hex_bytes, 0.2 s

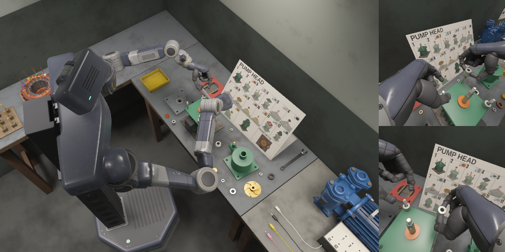R 91 1269 885, -20 93 32, 82 -2 58, 7, tips 18 31 107, 18 61 108, 6 45 63, -10 43 56, -22 42 51. L 31 1244 971, 17 77 -61, -96 0 -27, 19, tips 15 -23 124, 15 -70 126, 7 -44 74, -10 -40 66, -22 -39 59. Base. Camera 1466, -3 86 52, 100 3 0

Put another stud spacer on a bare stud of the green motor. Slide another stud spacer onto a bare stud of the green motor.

7D880485D800800800FFF800800800800800800800800800800800800800800800800800800800800800CDB800800800800800800800800800800800800800800800800800800
